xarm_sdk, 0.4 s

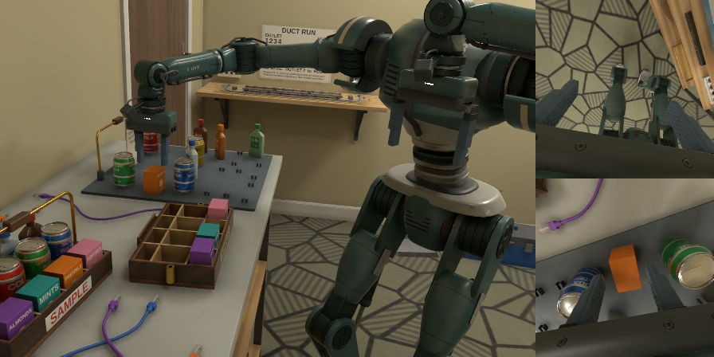R 478 -486 918, 1 0 -100, 59 -80 0, 52. L 321 145 1092, 0 0 -100, 0 -100 0, 110. Base. Camera 1029 528 1304, -64 -68 -35, -75 66 6
right.set_servo_cartesian([477.7, -485.8, 918.0, 179.8, -0.6, 36.5])
right.set_gripper_position(403)
left.set_servo_cartesian([321.1, 145.5, 1092.2, 179.9, 0.0, 0.1])
left.set_gripper_position(850)
base.move(0.0, 0.0, 0.0)

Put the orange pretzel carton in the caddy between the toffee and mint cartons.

right.set_servo_cartesian([476.5, -485.5, 879.5, 179.4, -0.2, 36.5])
left.set_servo_cartesian([321.3, 145.2, 1092.2, 179.9, 0.0, 0.1])
